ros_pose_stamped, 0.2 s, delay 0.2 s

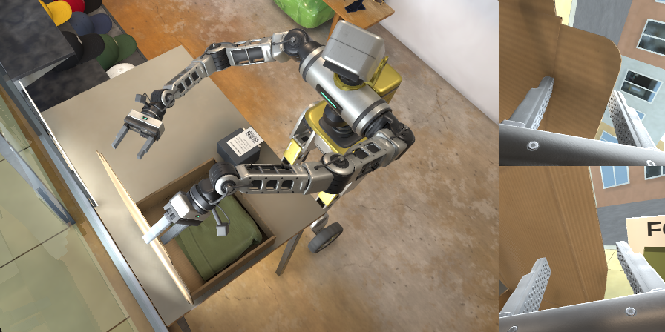R 690 -229 286, 87 50 0, 50 -87 -1, 75. L 767 121 450, 88 -1 -47, 47 0 88, 63. Base. Camera 825 475 1403, -32 -36 -88, -81 59 5
right_pose: {position: {x: 0.6904, y: -0.2293, z: 0.2856}, orientation: {x: -0.684, y: -0.180, z: -0.683, w: 0.184}}
right_gripper: {position: 0.0750}
left_pose: {position: {x: 0.7665, y: 0.1210, z: 0.4504}, orientation: {x: 0.610, y: 0.605, z: 0.360, w: 0.365}}
left_gripper: {position: 0.0629}
base: {forward: 0.0000, left: 0.0000, turn_left: 0.000}

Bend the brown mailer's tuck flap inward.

right_pose: {position: {x: 0.6903, y: -0.2292, z: 0.2857}, orientation: {x: -0.684, y: -0.180, z: -0.683, w: 0.185}}
left_pose: {position: {x: 0.7708, y: 0.1204, z: 0.4483}, orientation: {x: 0.609, y: 0.604, z: 0.361, w: 0.365}}
